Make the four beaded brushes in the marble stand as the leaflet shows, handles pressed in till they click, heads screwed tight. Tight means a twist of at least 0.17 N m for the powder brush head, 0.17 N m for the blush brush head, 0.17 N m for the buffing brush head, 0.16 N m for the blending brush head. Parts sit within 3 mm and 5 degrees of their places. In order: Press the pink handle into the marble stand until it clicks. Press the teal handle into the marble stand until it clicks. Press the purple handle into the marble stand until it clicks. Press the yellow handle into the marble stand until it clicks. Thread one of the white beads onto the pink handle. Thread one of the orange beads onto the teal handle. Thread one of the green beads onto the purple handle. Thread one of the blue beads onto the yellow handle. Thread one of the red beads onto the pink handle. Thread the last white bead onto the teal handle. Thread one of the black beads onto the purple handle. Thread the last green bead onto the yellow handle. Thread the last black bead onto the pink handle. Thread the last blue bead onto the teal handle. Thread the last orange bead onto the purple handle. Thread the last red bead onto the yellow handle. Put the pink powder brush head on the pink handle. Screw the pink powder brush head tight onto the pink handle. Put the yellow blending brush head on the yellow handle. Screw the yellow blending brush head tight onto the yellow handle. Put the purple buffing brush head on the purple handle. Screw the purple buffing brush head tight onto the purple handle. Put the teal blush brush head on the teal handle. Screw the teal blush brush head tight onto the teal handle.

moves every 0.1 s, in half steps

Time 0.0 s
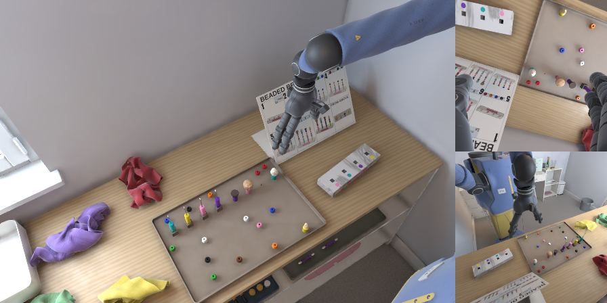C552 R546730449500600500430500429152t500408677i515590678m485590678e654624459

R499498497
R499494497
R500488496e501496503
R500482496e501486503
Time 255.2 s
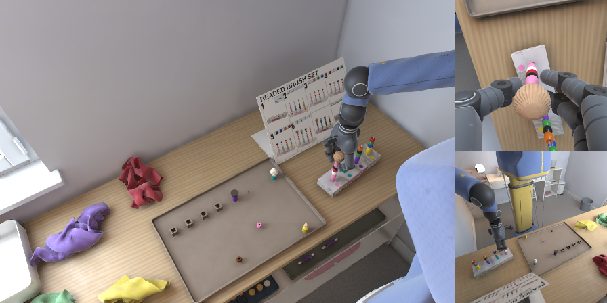C552 R586776450501600500458500591021t500477677i515521678m485521678e681645427

R501496498502408501500
R501494498501408498500
R502496496501408498500
R501498498500408500500
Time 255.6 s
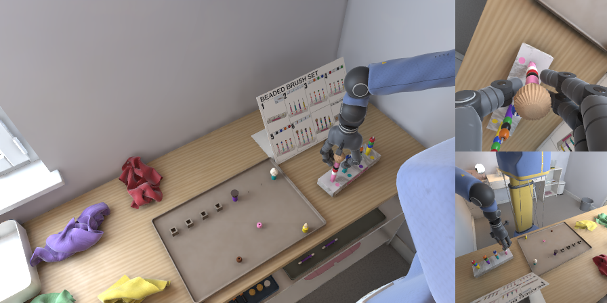C552 R586776451501600501410500543022t500477677i515521678m485521678e681644427

R500498500500408500500
R500496500500408500500e496492503
R499496497501406498500
R498496499501404498500
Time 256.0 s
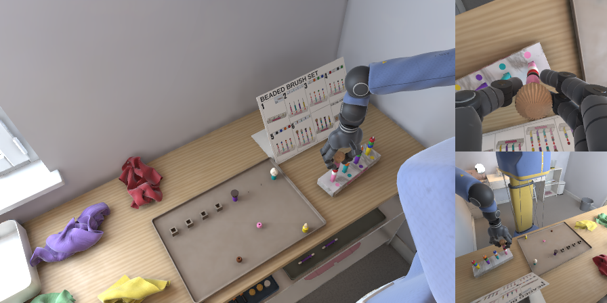C552 R586776451501600500404501474022t500477677i515521678m485521678e680643428

R499498497500404500500
R499496497500404500500
R499496497500404500500e499494502
R498496499500404500500
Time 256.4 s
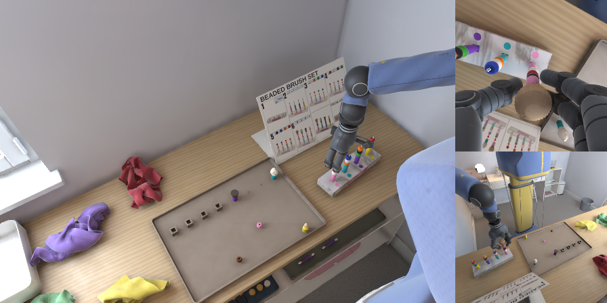C552 R586776451501600500446500416022t500477677i515521678m485521678e680643428

R496496498502404501500
R497498496503402499500
R497498496501402498500
R497496496500404500500e496494503
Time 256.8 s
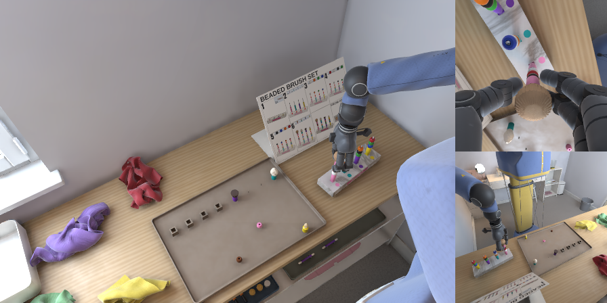C552 R585776451501600501517500401022t500477677i515521678m485521678e679643428

R499496497500406500500
R499496497500404500500
R498498495500404500500
R498496495500404500500e499496502
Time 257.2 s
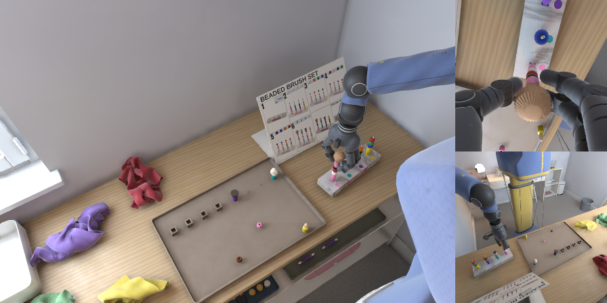C552 R585776451501600500578500438022t500477677i515521678m485521678e679642429

R498496495502404501500
R500496496502406501500
R502496496501404498500e499496502
R499496497501404498500
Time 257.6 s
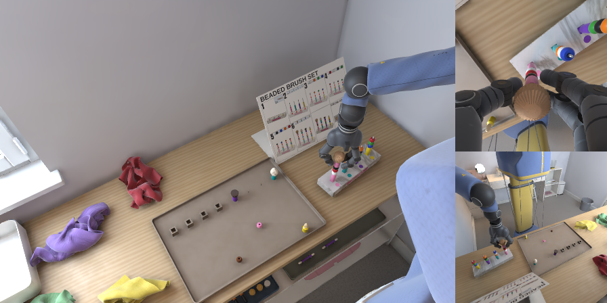C552 R585776451501600501600499506022t500477677i515521678m485521678e679641429

R497498496500404500500t500503500i500498500m500498500
R501498494500404500500t500505500i500495500m500496500
R503496495500404500500t500505500m500496500e500496500
R502496496500430500500t500505500i500495500m500495500
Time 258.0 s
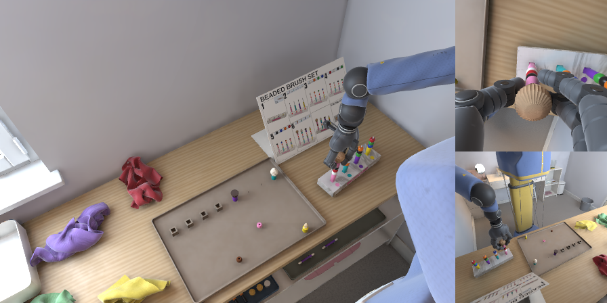C552 R585776450501600500571499571014t500481677i515517678m485518678e679641429

R499496497500470500500t500502500i500496500m500495500
Ri500499500m500501500
R501498498t500509496i500495498m500495498
Rt500518492i500488495m500488495
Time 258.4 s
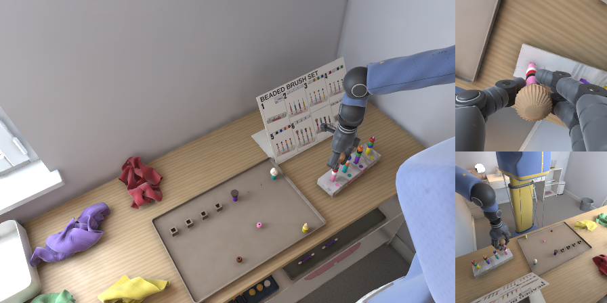C552 R585776450500600500561500580010t500483677i515514678m485516678e678640429

Rt500520490i500486494m500486494
Rt500524488i500485493m500484493
R501496498500526500500
R501496498500564500500t500524488i500485493m500483493
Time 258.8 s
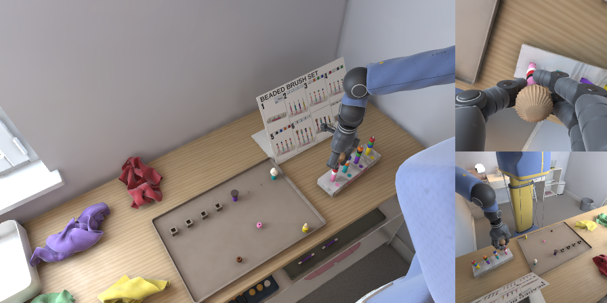C552 R585776450500600500562500578005t500485676i515511676m485514677e678641429

R500494500500590500500t500524488
R500494500500598500500e502500501
R501496498500598500500
R501496498500598500500
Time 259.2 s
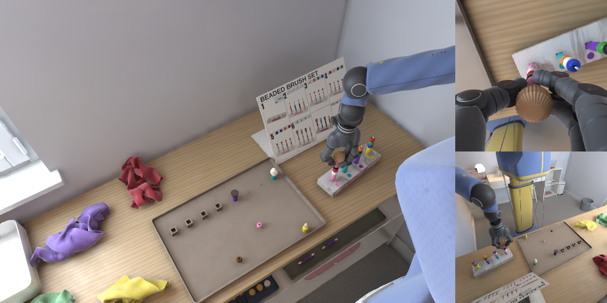C552 R585776451500600500599500515005t500485676i515511676m485514677e678641429

R503494499500598500500
R503494499501598498500e502500501
R502496496501598498500t500523489i500486494
R502494496500598500500
